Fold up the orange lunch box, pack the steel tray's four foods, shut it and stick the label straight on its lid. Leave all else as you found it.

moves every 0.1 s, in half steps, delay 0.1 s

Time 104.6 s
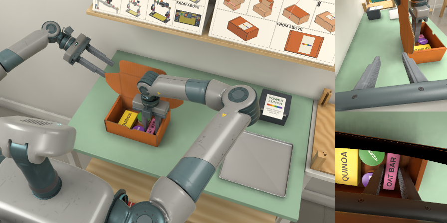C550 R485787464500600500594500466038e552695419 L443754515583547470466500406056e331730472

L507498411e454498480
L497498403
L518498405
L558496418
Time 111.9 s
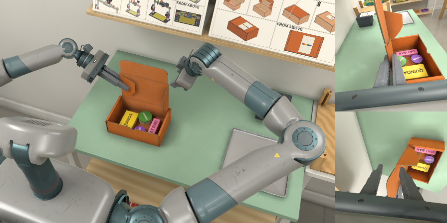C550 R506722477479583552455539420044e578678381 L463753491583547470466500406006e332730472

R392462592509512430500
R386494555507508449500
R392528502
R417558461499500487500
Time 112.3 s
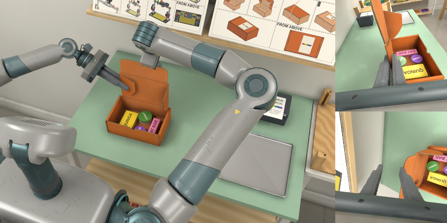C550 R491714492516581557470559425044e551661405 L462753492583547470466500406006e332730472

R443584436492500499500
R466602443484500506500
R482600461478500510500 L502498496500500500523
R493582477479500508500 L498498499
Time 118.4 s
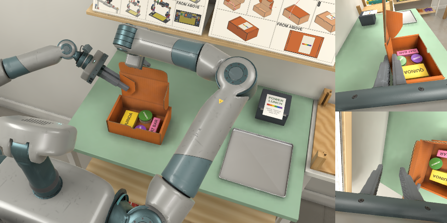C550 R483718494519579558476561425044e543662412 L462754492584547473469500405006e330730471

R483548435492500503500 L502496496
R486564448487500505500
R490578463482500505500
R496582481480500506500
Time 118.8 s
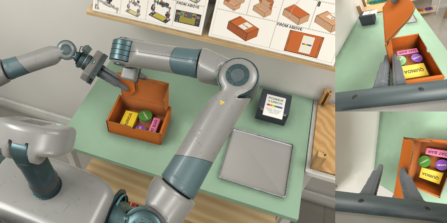C550 R480725485518581556475558423043e544662411 L462754492584548474470501405006e330730471

R499570493482500505500
R501544498
hold
R500510496497500501500
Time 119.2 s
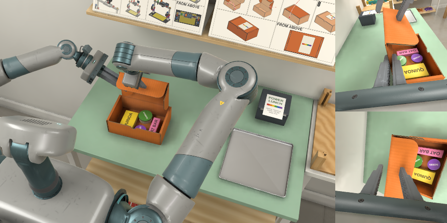C550 R480734484516586548474551418043e545668414 L462754492584548473469501405006e330730471

hold
hold
hold
L497496501498496499523
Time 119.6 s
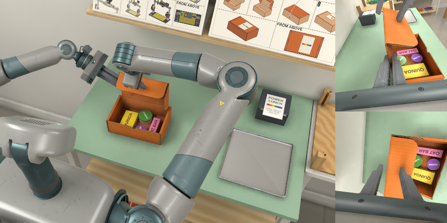C550 R479735484516586548474551418043e545668414 L462754492584548473469501405006e330730471

L485496504498494499540
L443498510498494499538e457498479
L403500512498498504500e434494466
L392504498506500522500e434460471
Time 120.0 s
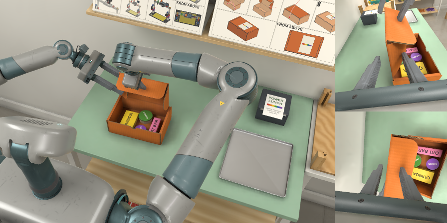C550 R479735483515586548474550418044e545669415 L458753493585547475472500404056e327729470

L406508476513500545500
L436512452519502570500
L457512439525500587500
L466512433529500598500
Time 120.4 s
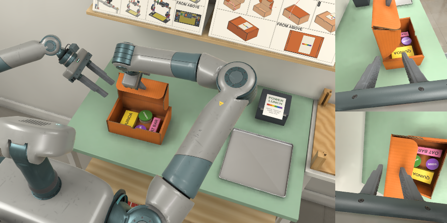C550 R479735483516587548474550418044e545669414 L443755489570568478471500404056e319720467

L474514436531498597500
L503542449525498572500e619424548
L531572464e603478539
L537582477e569514526
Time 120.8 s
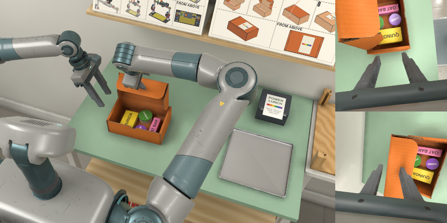C550 R479735483515587548474550418044e545669415 L441760479531595491472500404056e334703474

L525566487e537522514
L510538493e519514506
Le509510504
hold
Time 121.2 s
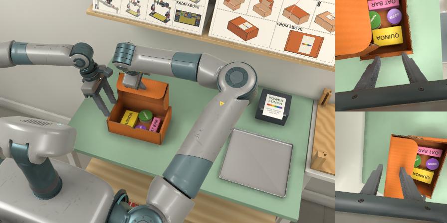C550 R479735483515587548474550418044e545669415 L445769477527596492472500404056e342704477

hold
hold
R496512479500498500500
R492524459500496500500
R488534444e507506499
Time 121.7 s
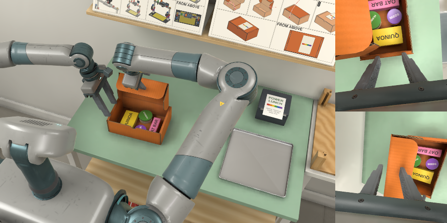C550 R479735483515587548474550418044e545669415 L445769477527596492472500404056e342704477

R487540440e504508502
R487546442e499510506
R488552444
R488556449
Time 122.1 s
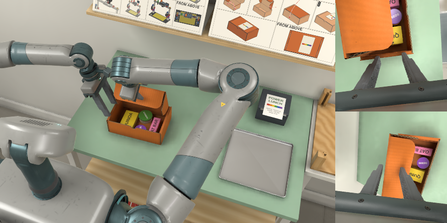C550 R477741474514586548475551417043e546669414 L445769477527596492472500404055e342704477

R488560453
R488566458
R490570463
R493572471
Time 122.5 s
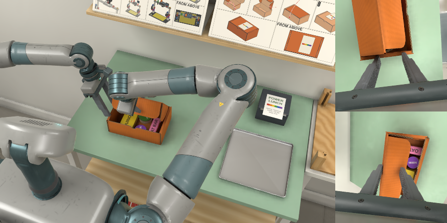C550 R474750466515586548475551417044e545673417 L445769477527596492472500404055e342704477

R494572473497500501500e493542521
R491562465488500503500
R487550455478500506500
R488546458473500508500
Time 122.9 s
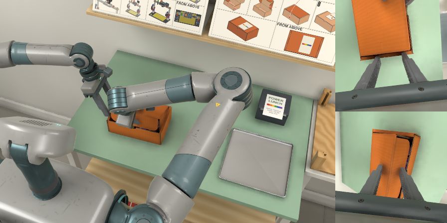C550 R473761461514587547475549417045e544679420 L445769477527596492472500404055e342704477

R489544465473500508500
R494540478477500507500
R497532488482500505500
R499522493
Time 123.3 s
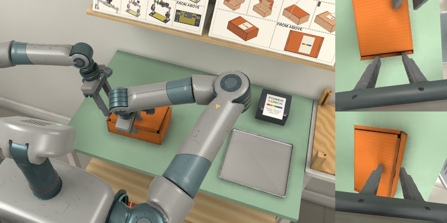C550 R471768456511593534473536411044e545684421 L445769477527596492472500404056e342704477

R500512496495500502500
hold
hold
hold
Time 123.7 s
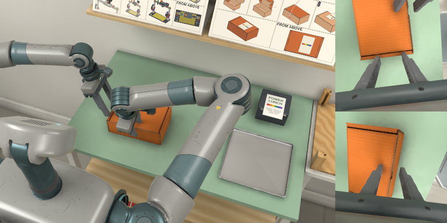C550 R471771455509595530473531409044e546686421 L445769477527596492472500404056e342704477

R511448500503500499500 L503466503500502496500
R528404501507500499500e524438460 L507430510497502488500
R570396500511500496500e559436432 L520416515490502467500
R612424493512500497500e594464406 L529426513484502447471
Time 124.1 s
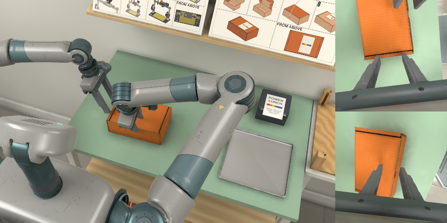C550 R474762456510594532473533410044e547682419 L446763479531595490471500404056e341703477

R647458493512502497500e618496386 L537444516480500432500
R664476494512502497500e624516373 L538454523479500429500
R670484492511502496500e619526365 L527468518486498448500
R671486490511502494500e611532359 L515480511492498468500
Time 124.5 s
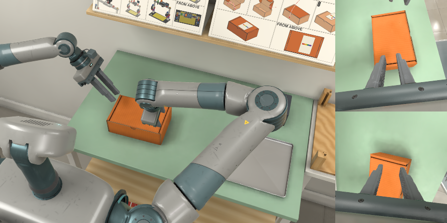C550 R496755455511592538473540413044e564678402 L451755481561577481470499404027e330711473

R671486490511502494500e599538356
R671486490513504495500e587542353
R671486490511504496500e574542353 L501498498
R671486490511504494500e561544357
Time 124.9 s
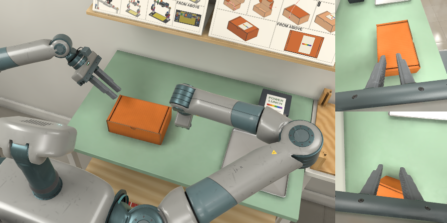C550 R524753454514589544473546416044e581684378 L452753482568571480471500404027e326716471

R670486492511502494500e551548361
R670486492513502495500e539548367
R670486492513502495500e529546375
R671486490513502495500
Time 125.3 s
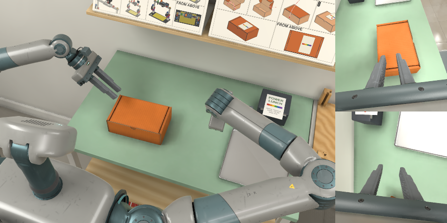C550 R552751453516585549473552419044e591691354 L452753482568570480471500404027e326716471

R671484490513502495500
R667488493513504495486
R661502501518504493500
R649520514526504490500
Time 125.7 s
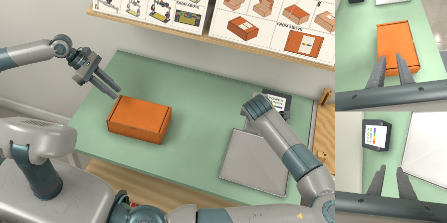C550 R579749452518581555473558423030e594698336 L452753482568571480471500404027e326716471

R616548529535502485500
R577570543543502482500e501542472
R541576546545500483500e501538487
R513554534
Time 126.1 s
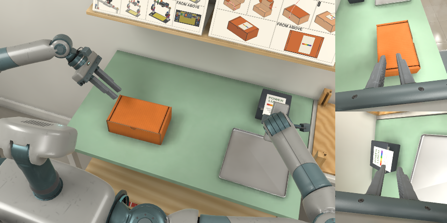C550 R599757458525568569477573436030e594706327 L452753482568571480471500404027e326716471

R497528516518498495500
hold
hold
hold
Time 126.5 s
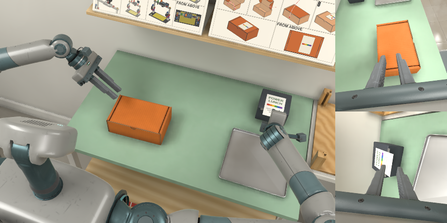C550 R600762461527559576480581444030e594709326 L452753482568571480471500404027e326716471

R501518527502500501500
R508536552
R512540562
R512526556
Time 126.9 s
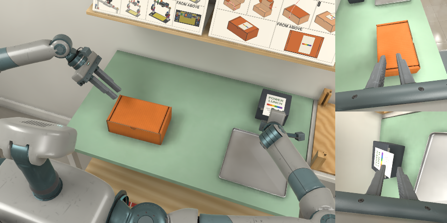C550 R600766466527559576480581445030e594709330 L452753482568571480471500404027e326716471

R511498540
R507474525
R503472512
R500480504
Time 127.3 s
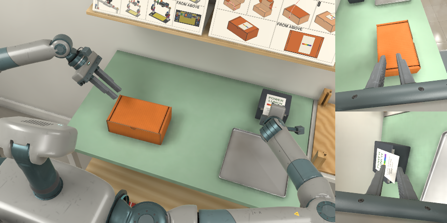C550 R602766472527559576480581445030e595709338 L452753482568571480471500404027e326716471

hold
R500494504503500499470
hold
hold
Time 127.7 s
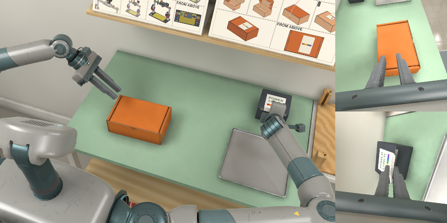C550 R603765473527559576480581445000e594708338 L452753482568571480471500404027e326716471

R498498499500500500500
hold
hold
hold
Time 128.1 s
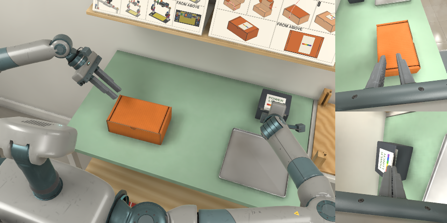C550 R603765473527559576480581445000e594709338 L452753482568571480471500404027e326716471

R497444497497500501500
R488394493492500503500e497454501
R453370488489500504500
R410386486488498503500
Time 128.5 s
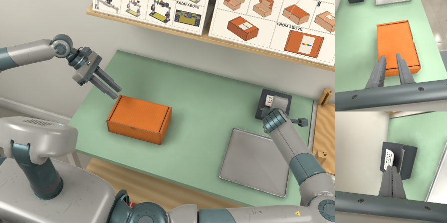C550 R602756472527561575479580443000e594706338 L453753482568571480471500404027e326716471

R369426490489498504500
R343460494492498503500
R329484496493498501500e492470568
R324494497e488468582
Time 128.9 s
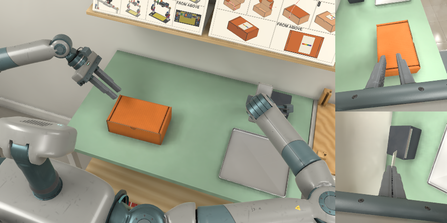C550 R582744471524565572478576439000e594699341 L452753482568571480471500404027e326716471

R323496496496498500500e482464595
R323496494e475462607
R323496494495498502500e468460617
R324496497e455456631
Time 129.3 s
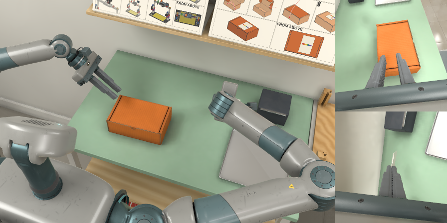C550 R553743471524567571479574437000e591694355 L452753482568571480471500404027e326716471

R323496496495496502500e442456641
R323496496e428456648
R323496494495496502500e414456650
R323498494e400458652
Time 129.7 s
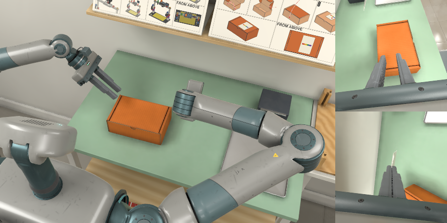C550 R524743470522569569479573435000e583686377 L452753482568571480471500404027e326716471

R325496495e385460650
R323498494496498500500e369462648
R325498495495498502500e359466636
R334498494e360472619
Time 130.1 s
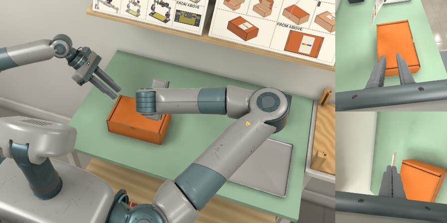C550 R496743470521570568479571433000e565679401 L452753482568571480471500404027e326716471

R381498493
R433498494
hold
hold
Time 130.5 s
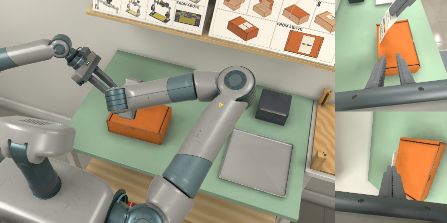C550 R477743470521571567479570432000e546675417 L452753483568570480471500404027e326716471

hold
R501498498500498500500
hold
hold
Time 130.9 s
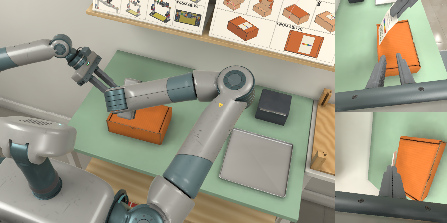C550 R477743470520571567479570432000e545675418 L452753482568570480471500404027e326716471

R502498496
hold
R502500496
R500510496
R500522496
R499532493
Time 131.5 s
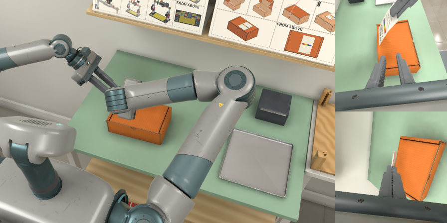C550 R477743469520571567480570432000e546675417 L452753482568570480471500404027e326716471

R500538491
R497542483497500501500
R495546476497500503500 L506498496
R493548471495500502500 L539504487
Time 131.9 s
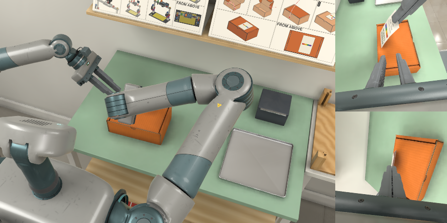C550 R477749468520572567480570431000e545680420 L452753482568570480471500404027e326716471

R492550468490500502500 L575510479
R494552469488500503500 L603516469
R495552472485500504500e503530508 L613522467
R496542479484500506500e504520502 L614528465
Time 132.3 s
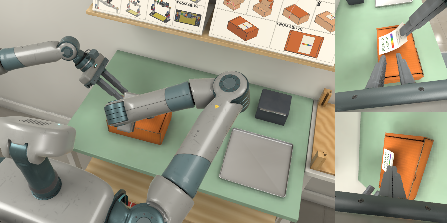C550 R475757464519575563479566428000e544685422 L461755480568571479471500404027e334717474

R497528488487500505500e507514499 L607538466
R498516495489500504500 L578546471
L548552480
R499500497 L521550487e521524503
